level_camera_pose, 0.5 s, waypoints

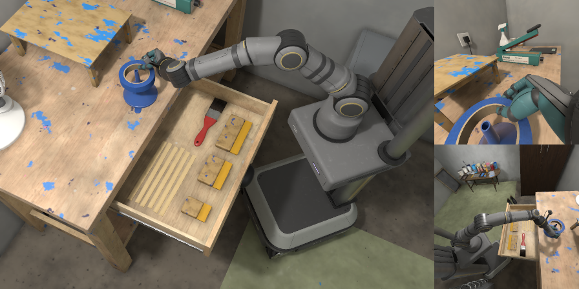R -186 1022 854, -77 62 13, 22 7 97, 10, tips 12 25 104, 16 48 105, 3 48 105. Camera 1283, 5 88 48, 100 -5 0
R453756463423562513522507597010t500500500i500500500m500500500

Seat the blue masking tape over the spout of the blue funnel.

R453767463423562513521507597000t505530486i500483492m501490495
